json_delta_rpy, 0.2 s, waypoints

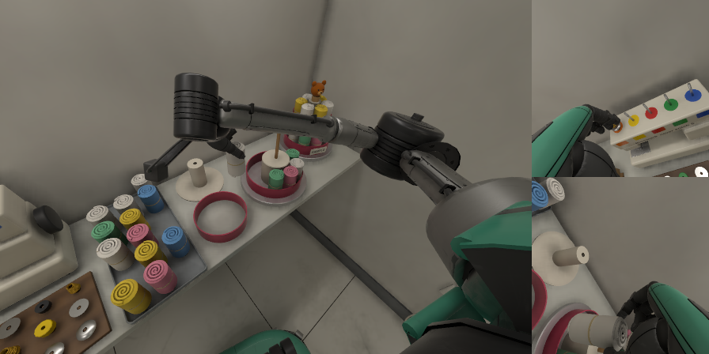R 494 -129 225, 13 -57 -81, 97 23 0, 24, tips 15 19 124, 16 72 125, 6 44 69, -10 41 62, -22 39 56. L 352 418 340, 1 0 -100, -86 -51 -1, 96, tips 15 12 123, 21 -106 124, 4 -106 125, -13 -107 122, -28 -104 102. Base. Head -24 39. Camera 134 -34 512, 62 -32 -72, -40 -91 5

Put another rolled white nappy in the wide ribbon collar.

{"right": {"position": {"x": 11.7, "y": -49.7, "z": -17.3}, "rotation": {"roll": -0.3, "pitch": 0.6, "yaw": -9.0}, "grip": 0.10, "thumb": {"thumb_x": 0.8, "thumb_y": 3.0, "thumb_z": -0.4}, "index": {"index_x": 0.3, "index_y": -3.1, "index_z": -0.5}, "middle": {"middle_x": 0.0, "middle_y": 0.0, "middle_z": -0.1}, "ring": {"ring_x": -0.1, "ring_y": 0.2, "ring_z": 0.0}, "little": {"little_x": 0.3, "little_y": 0.0, "little_z": 0.6}}, "left": {"position": {"x": 0.1, "y": -0.2, "z": 0.0}}}
